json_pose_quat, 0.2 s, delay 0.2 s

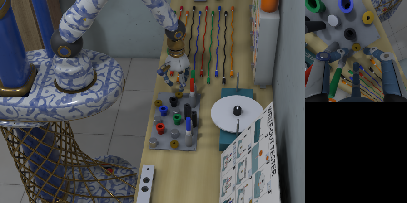R 435 75 71, 1 0 -100, -35 94 0, 43, tips 0 -30 147, 26 15 147, -26 15 147. Base. Camera 544 -1331 1302, -11 72 -68, 99 8 -7
{"arm": {"position": [0.435, 0.075, 0.071], "rotation": [0.005, -0.178, 0.984, 0.000], "gripper": 0.043, "thumb": [0.000, -0.030, 0.147], "index": [0.026, 0.015, 0.147], "middle": [-0.026, 0.015, 0.147]}, "base": [0.000, 0.000, 0.000]}

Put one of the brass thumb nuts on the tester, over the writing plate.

{"arm": {"position": [0.434, 0.075, 0.039], "rotation": [0.004, -0.204, 0.979, 0.000], "gripper": 0.044, "index": [0.026, 0.014, 0.147]}}
